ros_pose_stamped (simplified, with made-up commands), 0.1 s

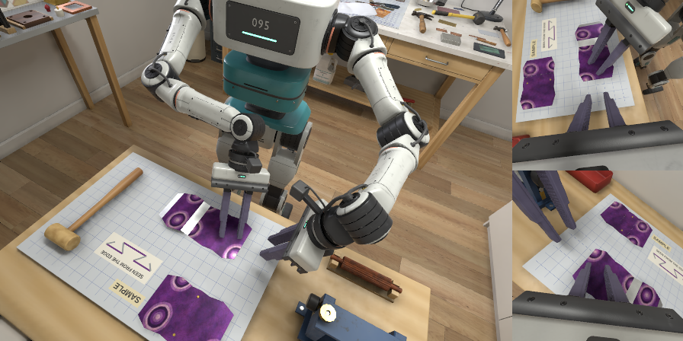R 558 125 890, 55 13 -83, 42 -90 14, 32. L 575 230 932, -4 -46 -89, -100 9 -1, 30. Base. Camera 848 255 1491, -63 -19 -75, -39 92 9
right_pose: {position: {x: 0.5582, y: 0.1247, z: 0.8898}, orientation: {x: 0.928, y: 0.227, z: 0.295, w: 0.004}}
right_gripper: {position: 0.0320}
left_pose: {position: {x: 0.5751, y: 0.2299, z: 0.9315}, orientation: {x: 0.655, y: -0.717, z: 0.162, w: 0.174}}
left_gripper: {position: 0.0296}
base: {forward: 0.0000, left: 0.0000, turn_left: 0.000}

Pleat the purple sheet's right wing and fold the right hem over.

right_pose: {position: {x: 0.5575, y: 0.1246, z: 0.8720}, orientation: {x: 0.932, y: 0.227, z: 0.283, w: 0.002}}
right_gripper: {position: 0.0338}
left_pose: {position: {x: 0.5777, y: 0.2351, z: 0.9325}, orientation: {x: 0.654, y: -0.717, z: 0.162, w: 0.176}}
base: {forward: 0.0000, left: -0.0001, turn_left: 0.000}
